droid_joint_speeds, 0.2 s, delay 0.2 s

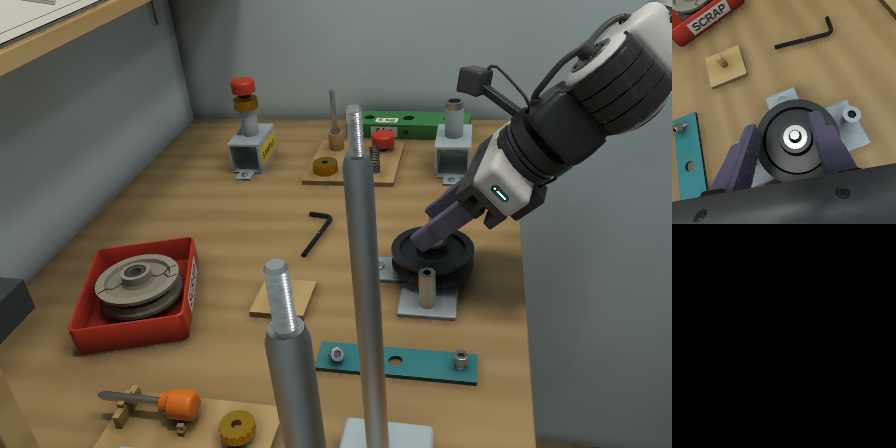R joints 49 101 -106 133 39 -61 -91, 727 125 73, 68 18 -71, 25 -97 -1, 47. Torso joints 611. Base. Camera 458 613 421, 54 -66 -52, -80 -59 -8

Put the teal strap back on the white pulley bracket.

[-0.60, -0.07, 0.04, -0.12, 0.08, -0.27, 0.12, 0.57, 0.000, 0.000, 0.000, 0.00]
